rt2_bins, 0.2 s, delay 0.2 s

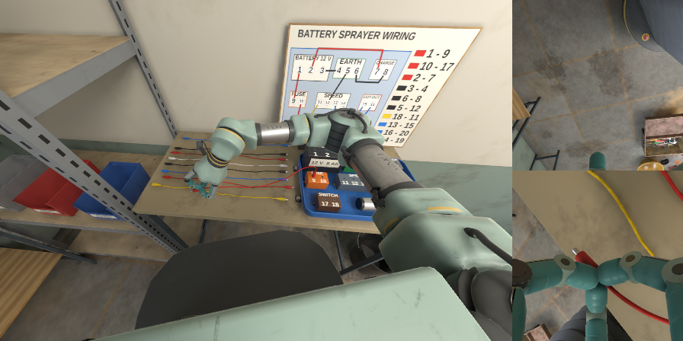R 437 115 61, 2 51 -86, -5 -86 -51, 1, tips 0 -8 130, 9 3 133, -8 3 133. L 220 384 325, 0 0 -100, 0 -100 0, 142, tips 0 82 147, 71 -41 147, -71 -41 147. Base. Head -10 50. Camera 101 -11 530, 63 -11 -77, -17 -99 0

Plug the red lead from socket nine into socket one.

0 131 101 161 113 136 122 255 128 128 128 128 128 128 128 128 128 128 128 128 128 128 128 0 128 128 128 128 128 128 128 128 128 128 128 128 128 128
